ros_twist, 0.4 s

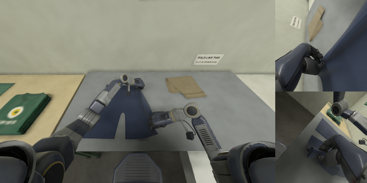R 297 -98 943, 0 18 -98, -1 98 18, 0, tips 15 43 122, 21 58 125, 4 57 124, -12 53 122, -27 54 109. L 635 -12 905, 34 -1 -94, -17 98 -8, 0, tips 16 -44 122, 21 -59 125, 4 -59 125, -13 -55 122, -27 -57 109. Base. Head 0 50. Camera 111 -1 1493, 64 0 -77, 0 -100 0

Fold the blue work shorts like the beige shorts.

right_twist: {linear: {x: -0.002, y: 0.079, z: 0.102}, angular: {x: 0.21, y: 0.01, z: 0.00}}
right_gripper: {position: 0.000}
right_thumb: {thumb_x: 0.000, thumb_y: 0.000, thumb_z: 0.000}
right_index: {index_x: 0.000, index_y: 0.000, index_z: 0.000}
right_middle: {middle_x: 0.000, middle_y: 0.000, middle_z: 0.000}
right_ring: {ring_x: 0.000, ring_y: 0.000, ring_z: 0.000}
right_little: {little_x: 0.000, little_y: 0.000, little_z: 0.000}
left_twist: {linear: {x: 0.000, y: 0.030, z: 0.059}, angular: {x: -0.06, y: -0.01, z: -0.05}}
left_gripper: {position: 0.000}
left_thumb: {thumb_x: 0.000, thumb_y: 0.000, thumb_z: 0.000}
left_index: {index_x: 0.000, index_y: 0.000, index_z: 0.000}
left_middle: {middle_x: 0.000, middle_y: 0.000, middle_z: 0.000}
left_ring: {ring_x: 0.000, ring_y: 0.000, ring_z: 0.000}
left_little: {little_x: 0.000, little_y: 0.000, little_z: 0.000}
cmd_vel: {linear: {x: 0.000, y: 0.000}, angular: {z: 0.000}}
head: {pan: 0.00, tilt: 0.00}
